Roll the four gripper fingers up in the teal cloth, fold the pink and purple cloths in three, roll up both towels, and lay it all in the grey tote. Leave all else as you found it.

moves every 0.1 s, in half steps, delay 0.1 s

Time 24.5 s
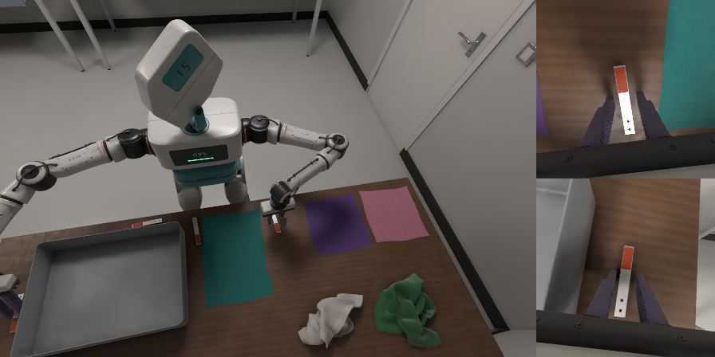C560 R299773260508591458402500481018e319703358 L523774354500600500405500470022e578704405

hold
hold
R500500500500500498491 L500500500500500500491
hold
hold
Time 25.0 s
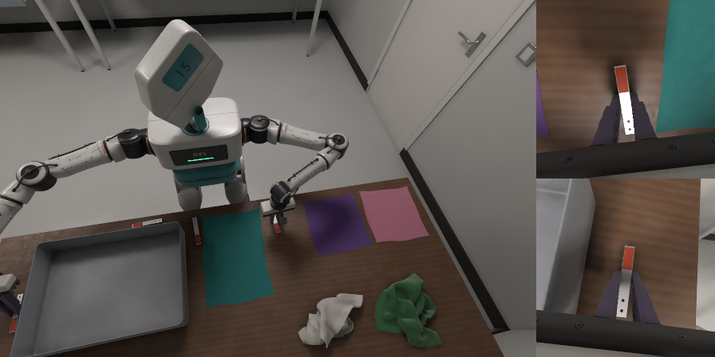C560 R299773260509591459402501481018e319703358 L523774354500600500405500470018e578704405

hold
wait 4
R500472500 L500488500
R500444500 L500476500
R502432500 L500472500
R500438500 L500474500
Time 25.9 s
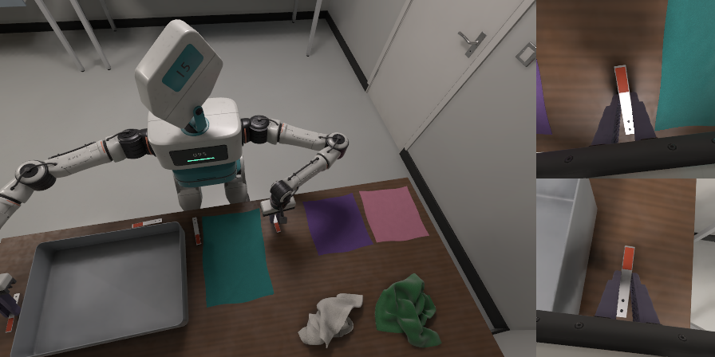C560 R299765260509591459402501481018e319700359 L523771354500600500405500470018e578703405

R500446500e504478501 L500478500
R500456500 L500482500
R502464500 L498488500500502500500
R502472500 L496490499500504500500
R502476500500498502500 L494492499500508500500
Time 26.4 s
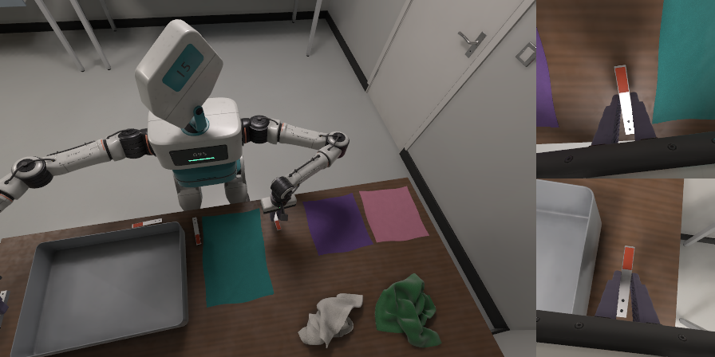C560 R299752260509591459402501481018e320696359 L523766353500600500404500471018e578702405

R502476500 L491492496500512500500
R503478503500498500500 L487492493500518500500
R505480503 L483492494500520500500
R505478503500498500500 L481492493500522500500
R505480505 L480492491500526500500
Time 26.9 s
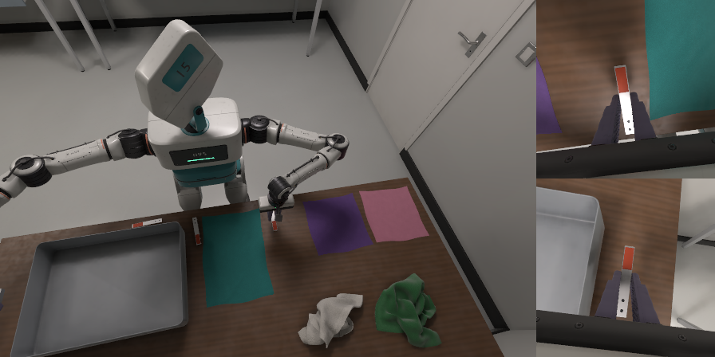C560 R300746261509591459402500479018e320694359 L520764352500600500401500485018e576701400

R507482506500498500500 L478494490500530500500
R507482506500496500500 L475494492500530500500
R509484506502496500500 L473494491500532500500e488490472
R511486507502496500500 L474494489500534500500e486486472
R511486507500496500500 L472494487500534500500
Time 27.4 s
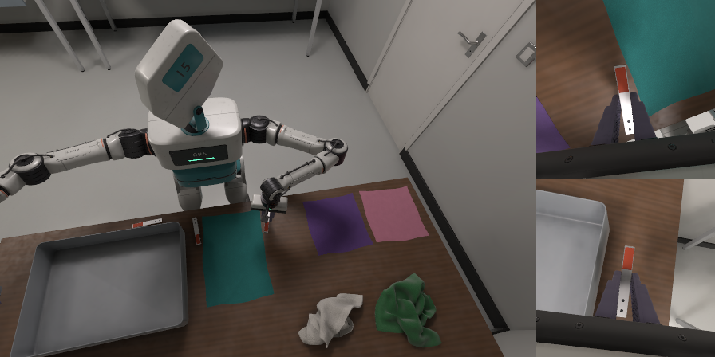C560 R302741263510591459403500476018e319693360 L513762350500600500401500515018e573699393

R510486509500496500500 L472496489500536502500
R512488509500494500500 L469496490500536502500
R514488510500494500500 L470496488500536500500
R512490511500494500500 L470496488500534500500
R514492510500494500500 L472498489500534500500
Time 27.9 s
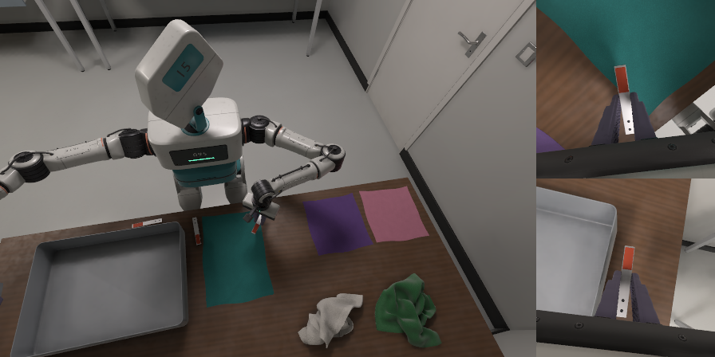C560 R305738265511591460404500472018e318693363 L505761346500600500412500547018e569698384

R516492510500494500500 L472498489498534500500
R515492512502494500500 L472498489498532500500
R515494512502494500500 L473498491500530502500
R520496511500494500500 L473500491500528502500
R527496515500490500500 L473500491500528500500
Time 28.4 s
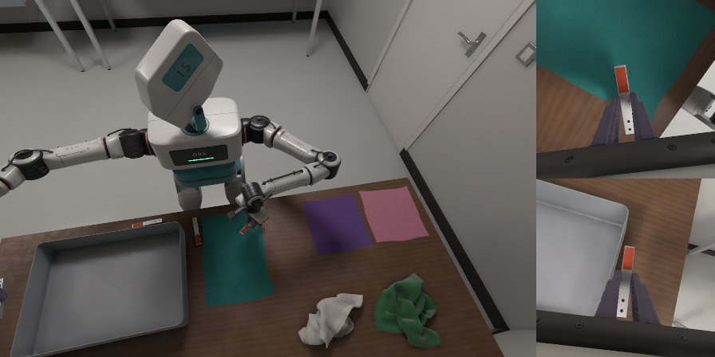C560 R309736268513591461406499466018e316694366 L497760343500600500430500572018e564698377

R534496521502486500500 L474502489500528500500
R547496526502482500500 L472504489500528500500
R560498532501478502500 L468506488500530500500e476496473
R573498539501472502500 L468508488498532500500
R580498541502470500500 L468510490498530500500
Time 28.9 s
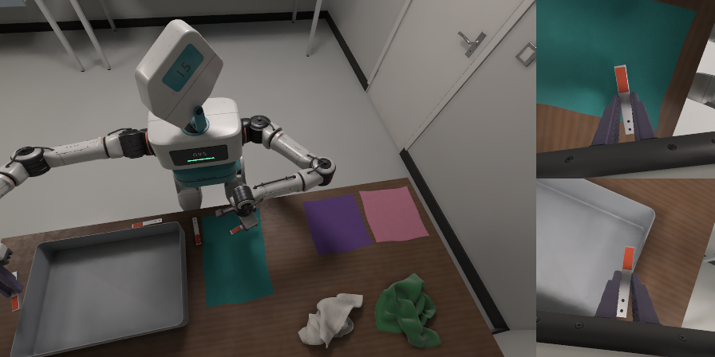C560 R322735275517592464413497451018e313698371 L489761340500600500453500588018e557698370

R588498545502468499500 L469512490500528500500
R594498546502466499500 L471512491500526502500
R593498548500466498500 L475514492500524502500
R594498546500466498500 L479514493500520500500
R590500543500468498500 L485512494500514500500
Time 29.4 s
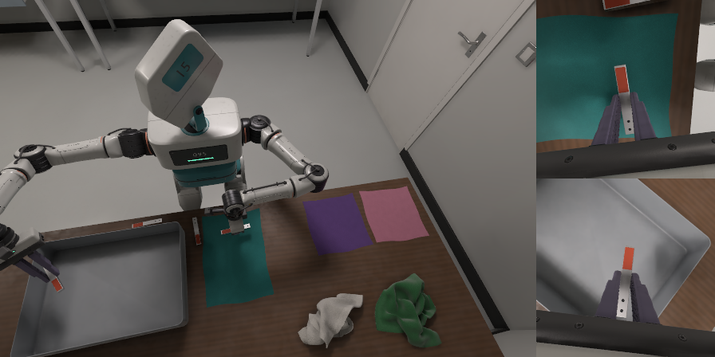C560 R347735287527592471431497427018e311701374 L481765338500600500477500597018e551701364

R586500542500470498500 L490512498500508500500
R583498539500474498500e502492499 L496512499
R579498537500476498500e503488497 L500512500
R578498536501476496500e504488493 L500512500
R576500536501476496500e505490489 L500512500
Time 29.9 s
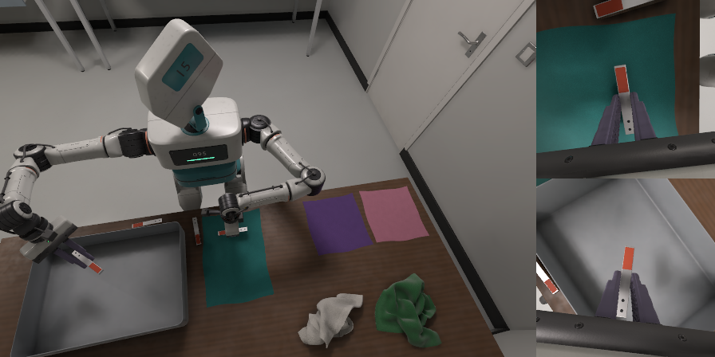C560 R370735298534592479452497412018e312699373 L480769337500600500482500598018e550702363

R576500536500476498500e508482485 L500514500
R576500536500476498500 L500514500
R576498534501478496500 L500514500
R570500532501480496500 L500514500
R542498521501488496500
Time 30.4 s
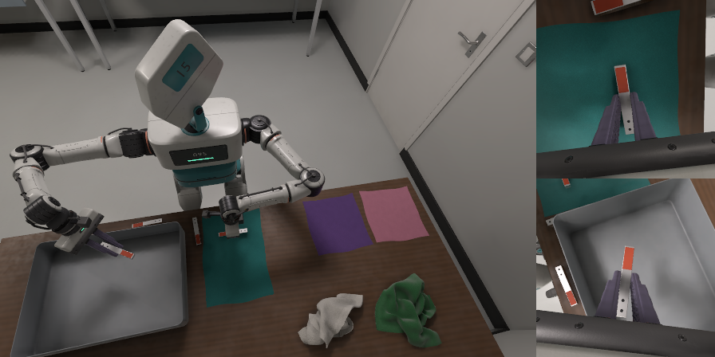C560 R390735308539591488472499404018e315694368 L480773337500600500482500598018e550704363

hold
R500500500 L500500500
L500500500
L500500500500500500514
hold
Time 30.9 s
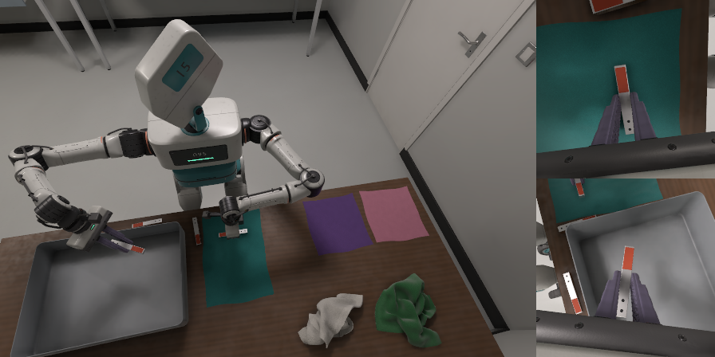C560 R394735310541591489476499403018e315694368 L480773337500600500482500598018e550705363

hold
hold
hold
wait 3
L500484500
L500466500
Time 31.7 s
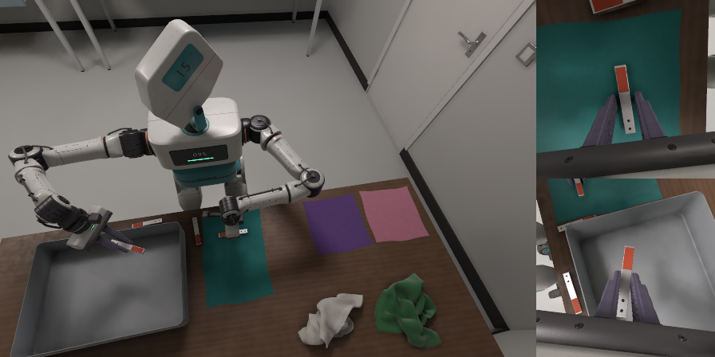C560 R394735310541591489476499403018e315694368 L480773337500600500482500598032e550704363

L500464500
L500472500
L500478502500498500500
L496482501500496500500
L492484500500490500500e493484496
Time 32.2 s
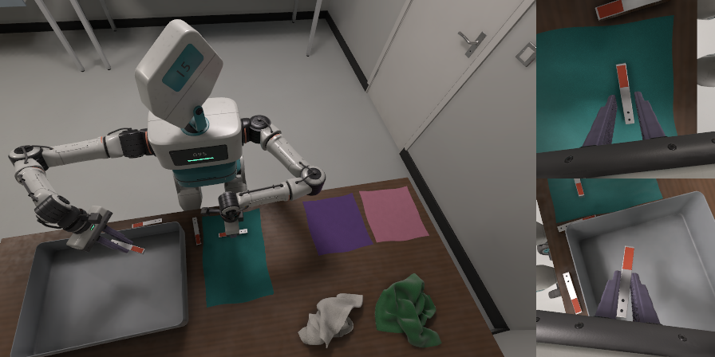C560 R394735310541591489476499403018e315694368 L479765337500600500481500598032e550700363

L487486501500484500503
L484488500500480500500
L481488501500478500500
L479488501500474500500
L477490502500472500500
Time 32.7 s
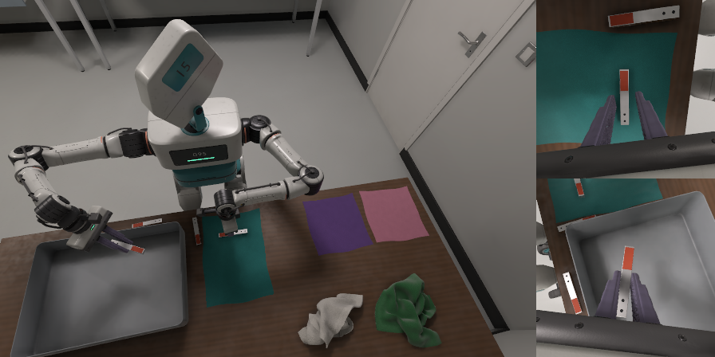C560 R394735310541591489476499403018e315694368 L475761337500600500464500593035e546697361

L477490502500468500500
L475492502500466500500
L473492501500466500500
L471494501500466500503
L473494501500466500500e478486490
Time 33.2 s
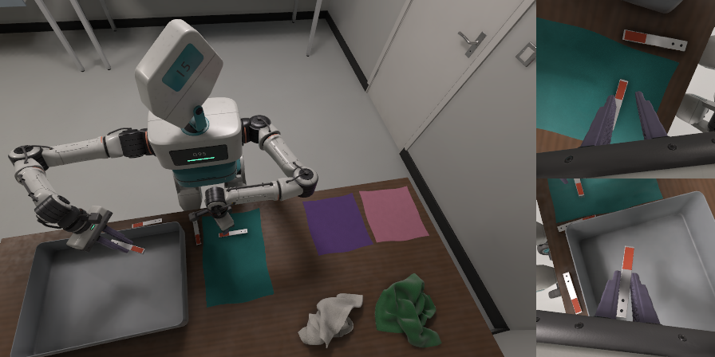C560 R394735310541591489476499403018e315694368 L468759338500600500437500578035e540695357

L475496502500466502500e479486493
L475498502500466502500
L475498502500468500500
L475498500500470500500
L477500500500470500500
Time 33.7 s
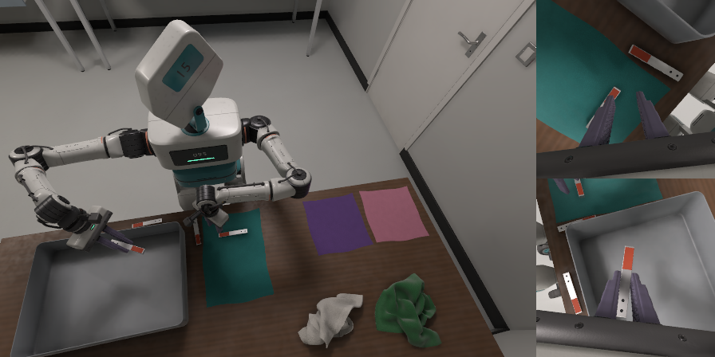C560 R394735310541591489476499403018e315694368 L461758338500600500416500554038e534692355

L477502502502470500500
L477502502500470500500
L477500500500468502500
L475500500500468502500
L475502502500468500500
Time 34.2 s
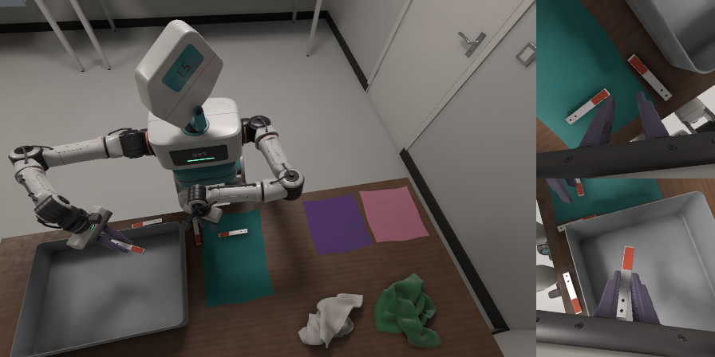C560 R394735310541591489476499403018e315694368 L455758339500600500404500526038e528691352

L475504502500468500500
L475504500500468500500
L475504500500466500500e474486496
L475504502500466500500e478488497
L475504502500466502500
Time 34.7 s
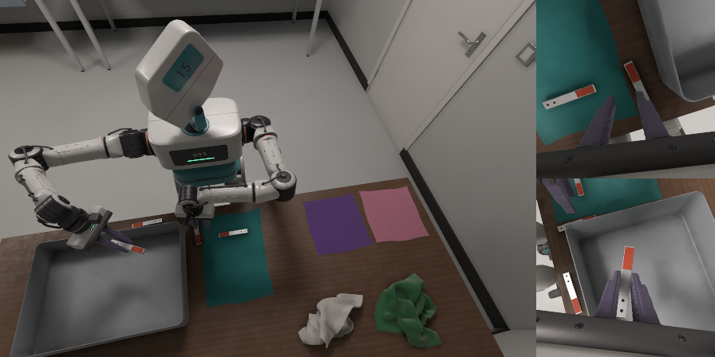C560 R394734310541591489476499403018e315694368 L448759339500600500400500495038e521689351

L475506502500466502500
L475508500500468500500
L484504500500480500500
L496502501
hold
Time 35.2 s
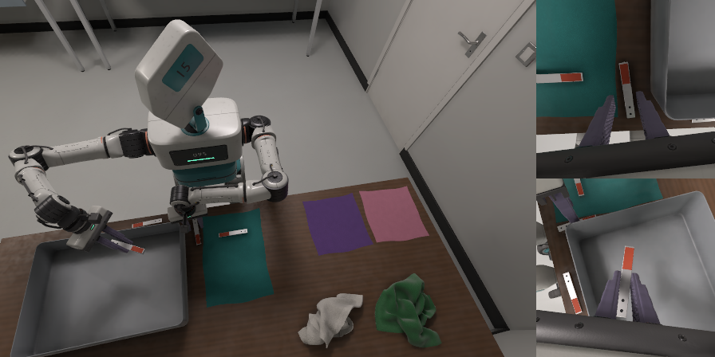C560 R394735310541591489476499403018e315694368 L442760339500600500405500470038e517689350

L500500500500500500500
hold
L500502500500500500496
L498518500500502500500
L496534499500504500494
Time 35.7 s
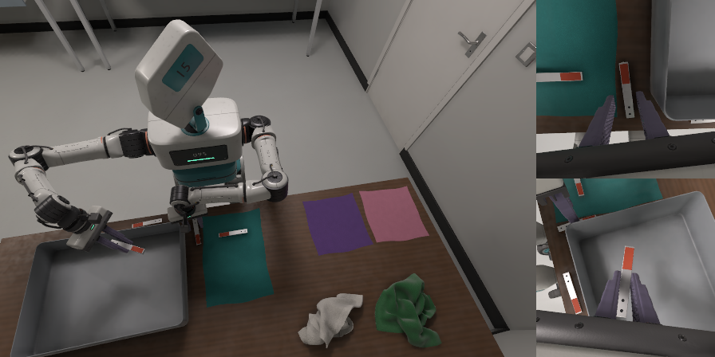C560 R394735310541591489476499403018e315694368 L442761339500600500405500470038e516690350

L497538497
L497534497
L498532500
L500526500
L500522500
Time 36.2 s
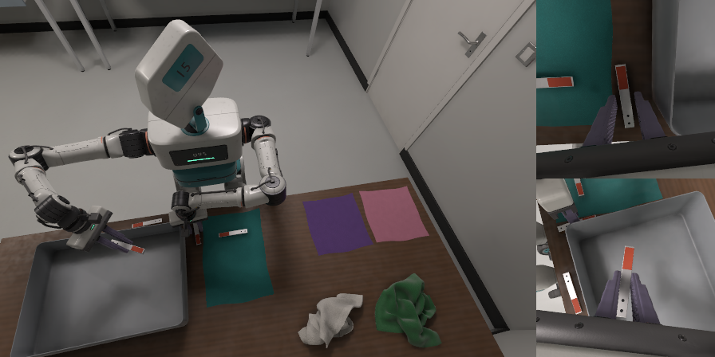C560 R394735310541591489476499403018e315694368 L441771339500600500404500471032e515695349

L500518500
L500512500
hold
hold
hold
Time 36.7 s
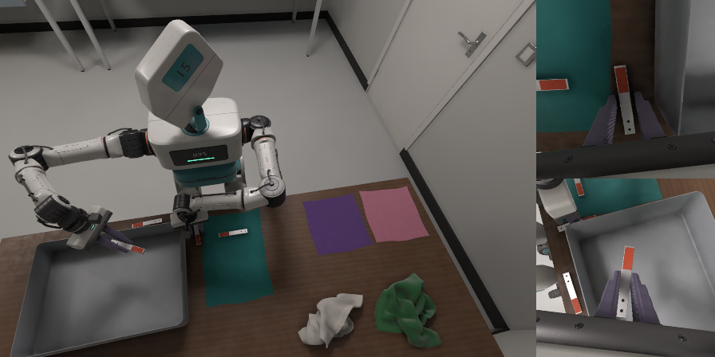C560 R394735310541591489476499403018e315694368 L441774339500600500404500471032e515697348

L500498500500502500485
hold
L500500500
hold
hold
hold
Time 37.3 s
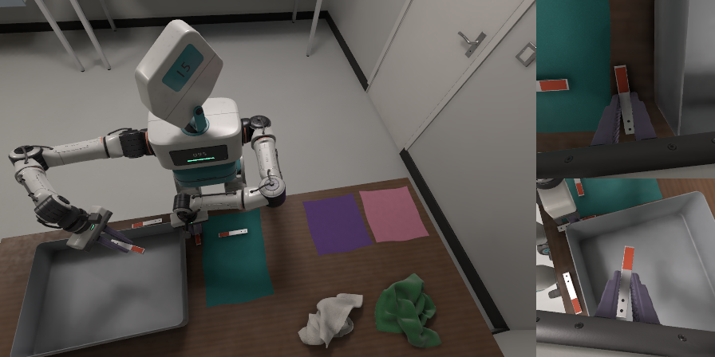C560 R394735310541591489476499403018e315694368 L441774339500600500404500472018e515697348

L500500500500500500491
hold
hold
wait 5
L500472500
L500448500e503470505
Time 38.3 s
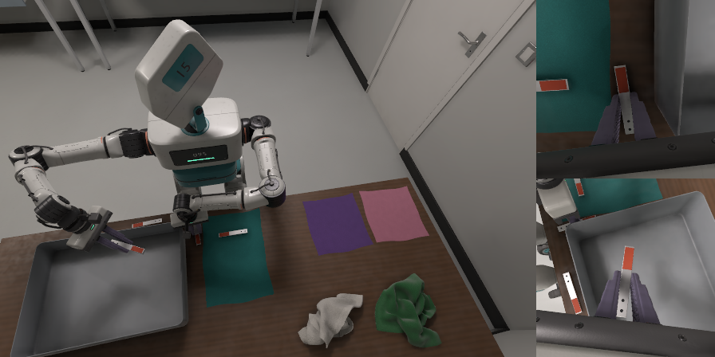C560 R394735310541591489476499403018e315694368 L441772339500600500404500472018e515696348

L500446500e500464506
L500458500e501476504
L502474499500502500500
L506486500500506500500
L511492499500512500500
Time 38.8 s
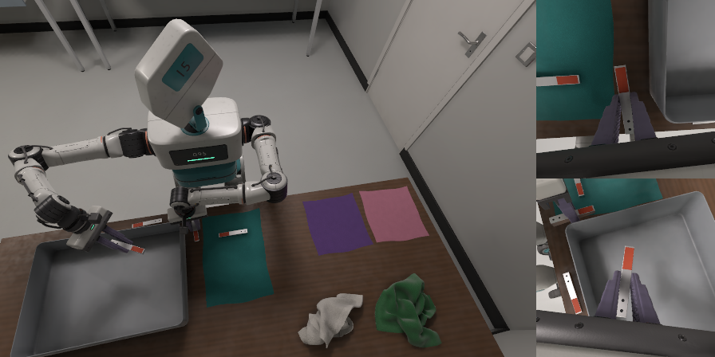C560 R394735310541591489476499403018e315693368 L442762339500600500403500474018e516690350

L513492497500516500500
L517494496500522500500
L521496497500526500500
L526496496500530500500
L528494495500532498500
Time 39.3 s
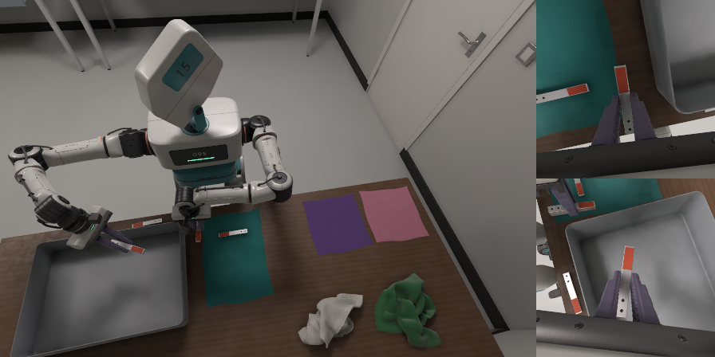C560 R394735310541591489476499403018e315694368 L447760338500600500400500496018e522691351

L528496495500534498500
L528496495500536500500
L530498495500536500500
L533498494500536500500
L531498493500536500500
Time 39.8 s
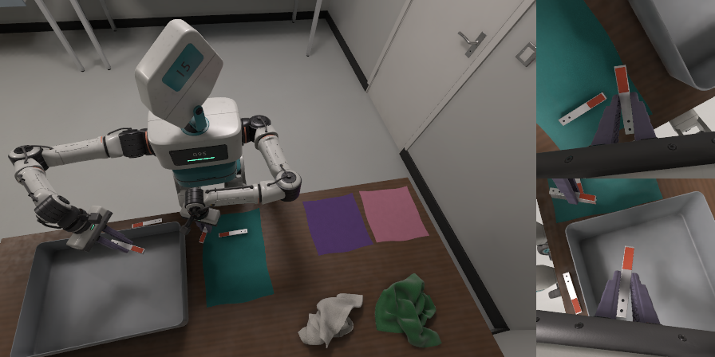C560 R394735310541591489476499403018e315694368 L456759336500600500405500530018e529693353

L528498495500536498500e526498511
L526498494500534498500
L526498494500530500500
L526500494500530500500
L525502492500530500500
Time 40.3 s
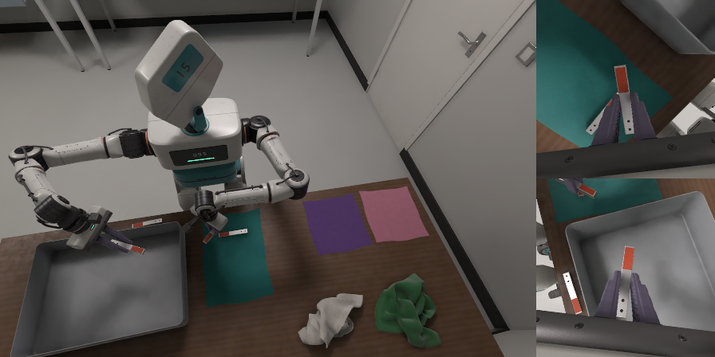C560 R394734310541591489476499403018e315694368 L463759334500600500419500558018e535693355

L525502492500530500500
L527502492500532500500
L528504495500534500500
L529506493500534500500
L529508491500534500500
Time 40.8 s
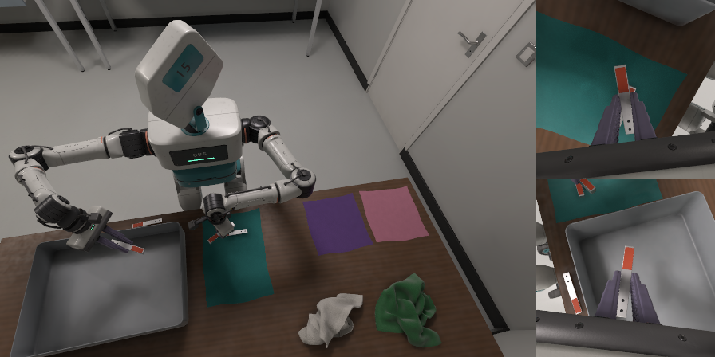C560 R394735310541591489476499403018e315694368 L470760332500600500441500581018e541696358

L527508492500534498500
L527508492499532498500e520502511
L525508492498530500500e518504511
L522508493500528500500e518506511
L520510495500526500500e516504510
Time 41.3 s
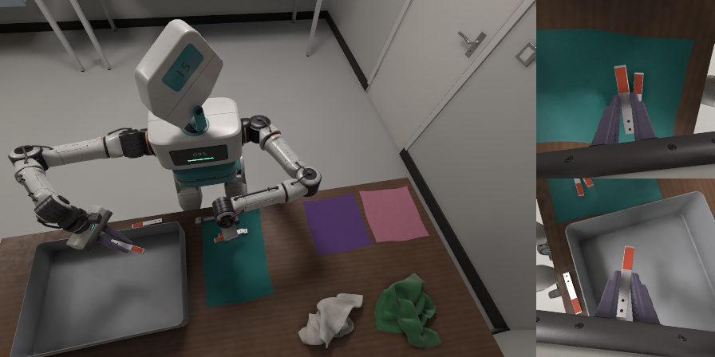C560 R394735310541591489476499403018e315694368 L478763330500600500468500595018e546698360

L518510494500522500500
L514510495500518500500
L509510496500512500500
L507510498500506500500
L504512499
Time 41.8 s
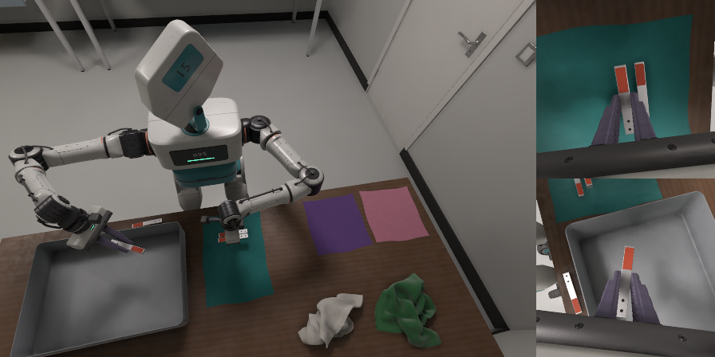C560 R394735310541591489476499403018e315694368 L481766329500600500482500598018e549700362

L502514500
L500514500
L500514500
L498516500
L500518500500502500500
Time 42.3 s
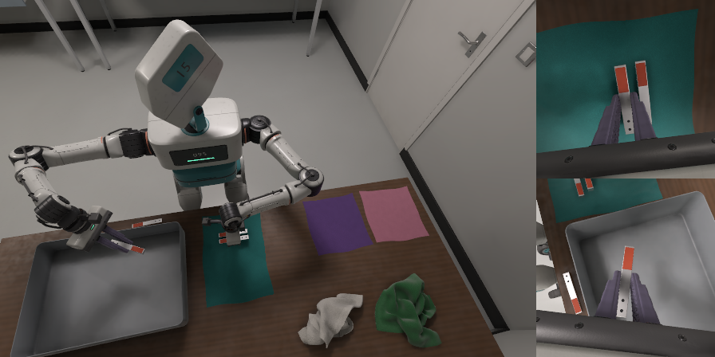C560 R394735310541591489476499403018e315694368 L481770329500600500482500598018e549702362

L500518500
L500518500
hold
hold
hold
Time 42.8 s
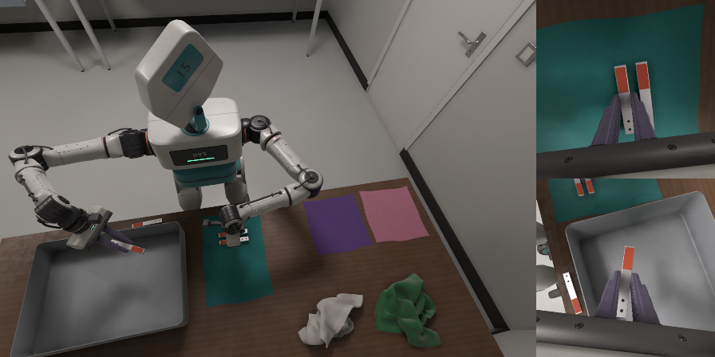C560 R394735310541591489476499403018e315694368 L481773329500600500483500599018e549704362

L500500500500500500510
L500500500500500500505
hold
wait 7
R510500502 L500482500
R519500505 L500462500
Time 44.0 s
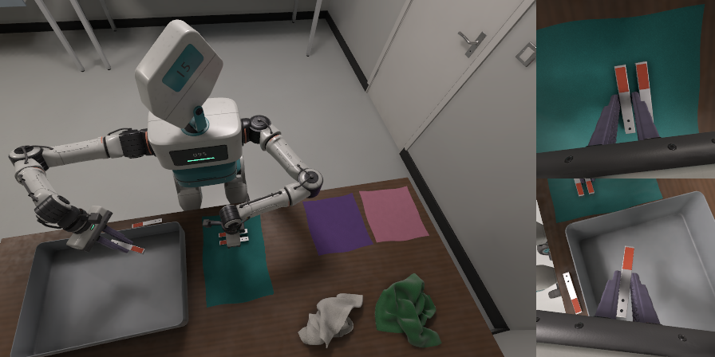C560 R394735310541591489475499403018e315694368 L481773329500600500483500599023e549703362

R527502507 L502458500
R533502506498498500500 L502464500
R541502510500496500500 L507472504
R550504515500494500500 L512474509500498502503
R563506522500490500500e523468473 L522478518499498504500
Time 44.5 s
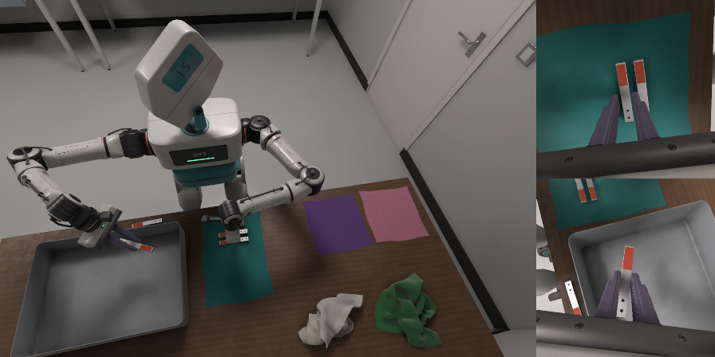C560 R403735312541591490477499403018e318690363 L482763330500600500483500598023e550699363

R572504526500486500500 L533480525499498504506
R579504530500482500500 L542482529499498506500
R582508533502480500500 L547484533500498508500
R586508534502480500500e553464454 L549486535500498506500
R586508534500482498500e556466456 L549486535500498506505
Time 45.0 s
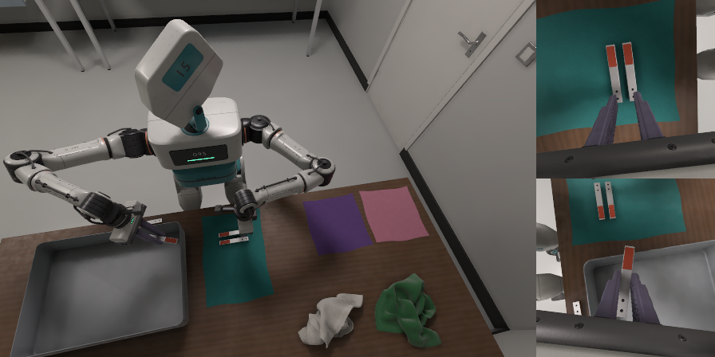C560 R424737320540591497493500400018e330680351 L493758337494600498480500598029e563699376

R583510531500484498500e558474457 L549488535500500506500
R581512529500486498500e562478458 L546490532499500506504
R580516526500488498500e566480461 L542492531499500504500
R580522524500490498500e569484462 L542492531501500504504
R585530523500490498500e578488460 L544494532501500504500
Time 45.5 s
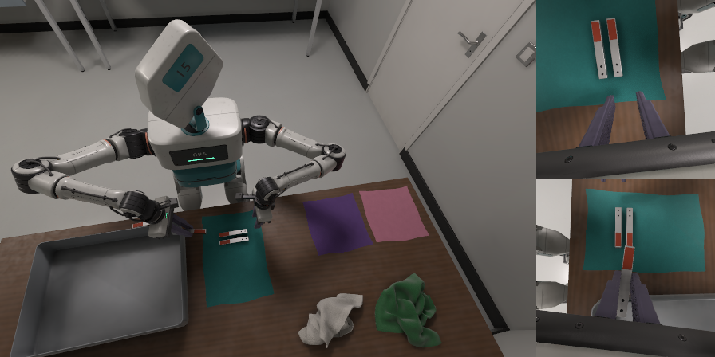C560 R447741328541591503507500400018e348673340 L505755346488599497480501598042e574701394

R591538525500492498500e584492461 L547494533499500504504
R589544522499492498500e587500464 L545494534499500504500
R583546523499494498500e586506470 L542496531501500504503
R574546519500494498500e578510476 L538496528
R562544516500496498500 L533496525501500502500
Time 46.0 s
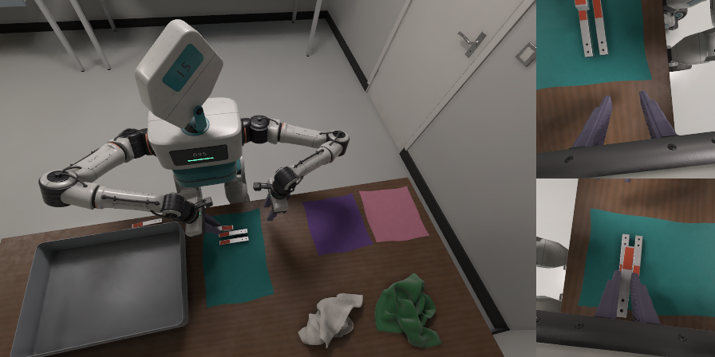C560 R471753335541591507514501401018e373673330 L517753355484599496480500598049e579703412

R545540511499498498500 L523498516500500502500
R530534505499498498500 L514500510
R514528501 L507500506
R502522499
R498520500
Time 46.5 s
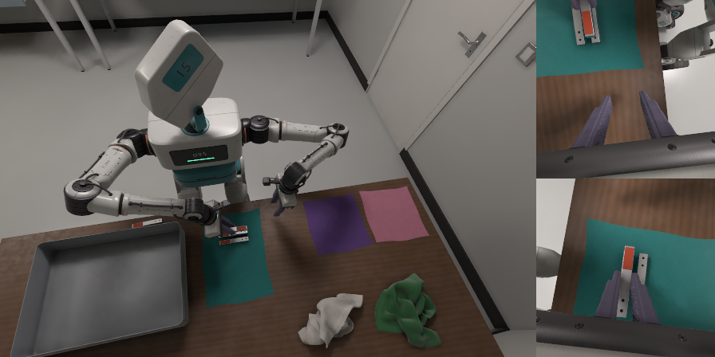C560 R480763337542591508517501401018e381677328 L522753359483598496480500598049e580703418

R498520500
R500518500
R500514500e506500500
R500512500
R500510500
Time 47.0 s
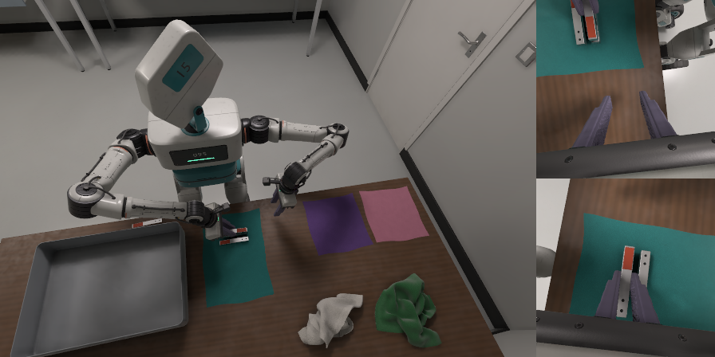C560 R480767337542591507517500401018e382678327 L522753359483599496480500598049e580703417

R500506500 L500500500
hold
hold
R500502500500500500510
hold
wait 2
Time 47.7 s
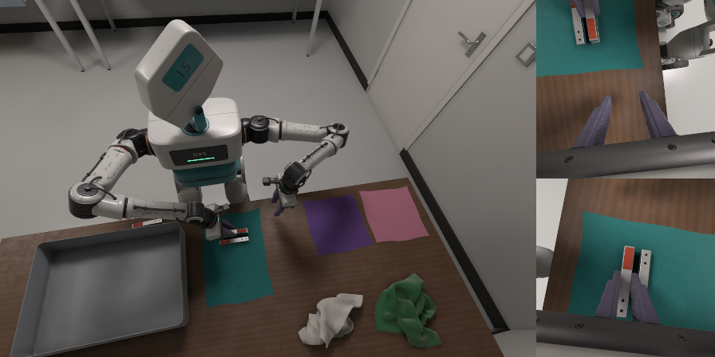C560 R480768337542590507517500401018e382679327 L522753359483598496480500598049e580703417

hold
hold
hold
hold
hold
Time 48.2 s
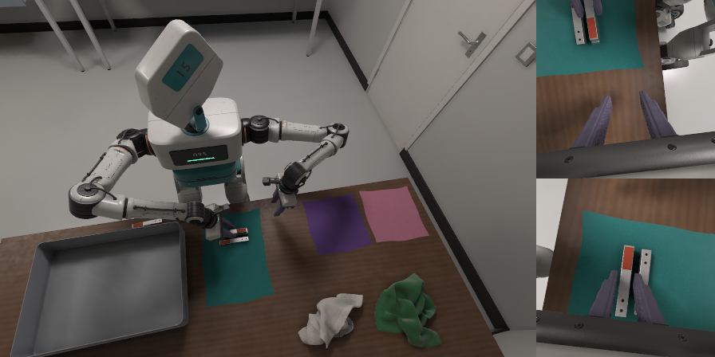C560 R480769337542590508517500401028e382679327 L522753359483598496480500598049e580703417

hold
R496482499
R492464498
R488458499
R486462499
